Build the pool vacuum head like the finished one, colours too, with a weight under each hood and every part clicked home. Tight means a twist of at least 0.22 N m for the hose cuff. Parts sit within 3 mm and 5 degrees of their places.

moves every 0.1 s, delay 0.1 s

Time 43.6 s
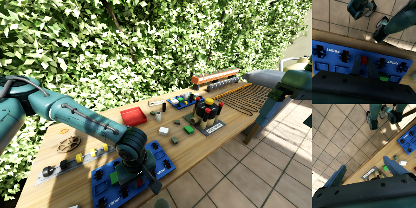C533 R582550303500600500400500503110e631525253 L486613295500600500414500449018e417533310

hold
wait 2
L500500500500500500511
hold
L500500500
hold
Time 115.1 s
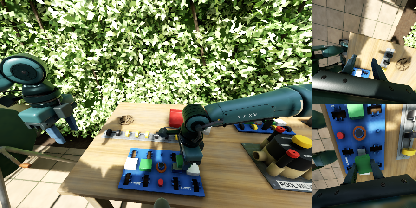C533 R526604307500600500498500600037e597527298 L428573313500600500507500600045e373534265

R493506499
R498505500
R500503500
R500501500
hold
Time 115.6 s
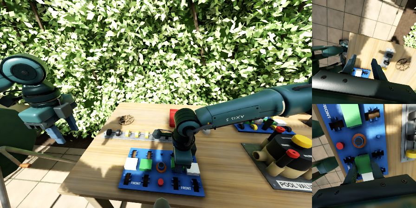C533 R522607306500600500506500600037e593528301 L428573313500600500507500600045e373534265

hold
R500506500500501500500
R501511500
R501511499
R500508500
hold
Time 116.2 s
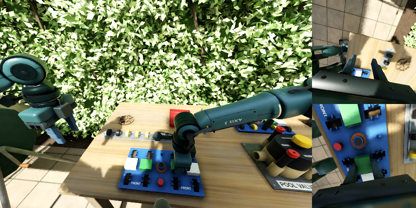C533 R522611306500600500507500600037e593529301 L428573313500600500507500600045e373534265

R500501500
hold
hold
R500503500
R500505500
hold
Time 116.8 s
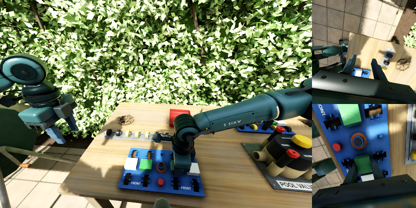C533 R522612306500600500507500600037e592530302 L428573313500600500507500600045e373534265

R500501500
hold
hold
R500502500
R500505500
R500507500
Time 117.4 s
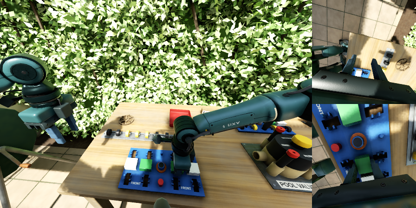C533 R522614306500600500507500600037e592531302 L428573313500600500507500600045e373534265

R500510500
R501514500
R501516500
R500516500
R500515500
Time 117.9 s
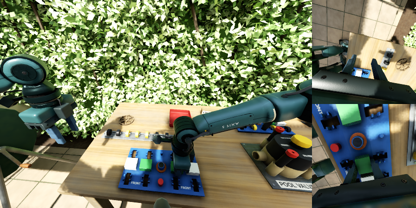C532 R522614307500600500507500600037e592532303 L428573313500600500507500600045e373534266

R500511500
R500506500
R500501500
R500498500
R500497500
hold
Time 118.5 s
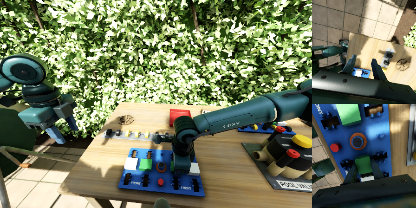C533 R522614306500600500507500600037e592532302 L428572313500600500507500600045e373534265

hold
hold
R500499500
R500500500500500500510
R500499500500500500508
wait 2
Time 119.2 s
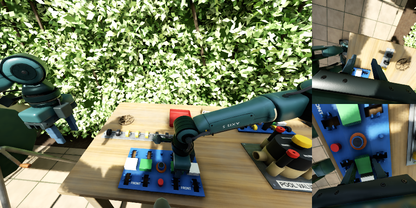C533 R522614306500600500507500600045e592532302 L428572313500600500507500600045e373534265

R500500500
R500495500
R500488500e502490497
R500485500
R500485501500501500500
R501490504500505500500
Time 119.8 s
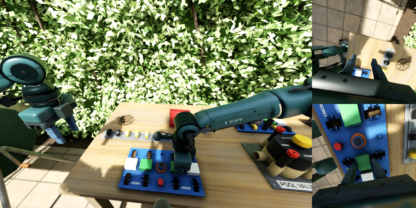C533 R522609307500600500507500600045e593528301 L428573313500600500507500600045e373534265

R502496508500509500489
R502497512500513500500
R502495514500516500500
R502493514500517500500
R502492514500517500500
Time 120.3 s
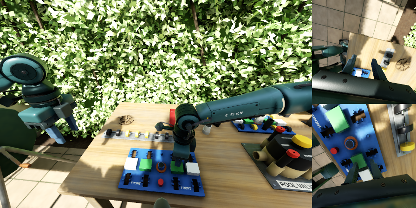C533 R523605311500600500526500596034e594527300 L428572313500600500507500600045e373534265

R503494515500517500500
R503497515500517500500
R502499515500517500500
R502499515500517500500e497497501
R503499515500517500500e498495500
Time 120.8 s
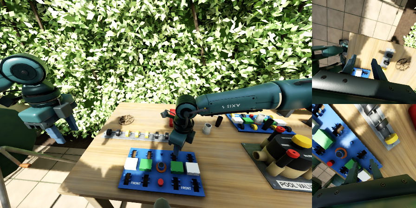C533 R524603320500600500556500583034e593526300 L428572313500600500507500600045e373534265

R502499515500517500500e498498501
R502500515500517500500
R502500515500517500500
R503501515500517500500
R503501515501518500500
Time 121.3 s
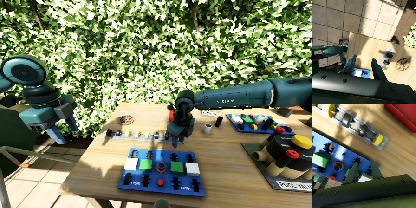C533 R525603328500600499580500561034e592526301 L428573313500600500507500600045e373534265

R502501515501517500500
R502502515500517500500
R502503515500517500500
R503503515500517500500
R503504515500517500500
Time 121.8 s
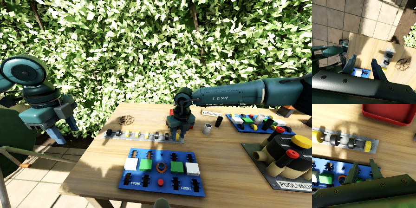C533 R526604336500600500595500531034e590527302 L428573313500600500507500600045e373534265

R503506514500517500500
R502504514501516500500
R502501513501515500500
R501500509500510500500
R501500506500506500500
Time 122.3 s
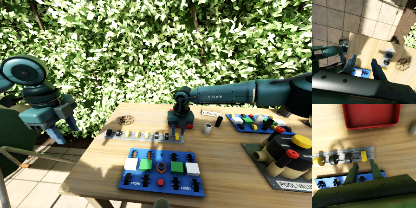C533 R527606344500600500600500500034e588529304 L428573313500600500507500600045e373534265

R500500503500503500500
R500500501
hold
hold
R501504501501500503500
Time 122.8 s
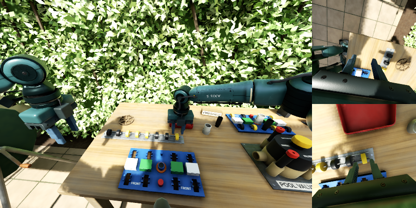C533 R528606346500600500600500494034e587529304 L428573313500600500507500600045e373534265

R501509501501501505500e508503497
R501510500501501504500
R500509500
R500507500
R500505500
